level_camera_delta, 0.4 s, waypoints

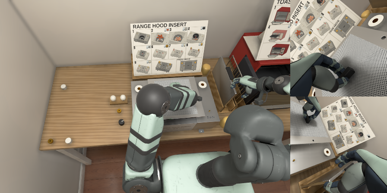R 443 687 412, 0 100 1, -50 -1 87, 48, tips 12 9 105, 20 69 106, 5 70 105, -8 34 55. L 168 790 452, -1 100 0, 7 0 -100, 7, tips 13 -27 104, 20 -47 106, 6 -47 105, -8 -36 47. Base. Camera 975, 1 87 49, 100 -1 0

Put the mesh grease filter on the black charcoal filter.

R500500500500500500501t500500500i500500500m500500500r500500500 L497520503503500499493t501485495i498507497m499507497r500500500 B500500500
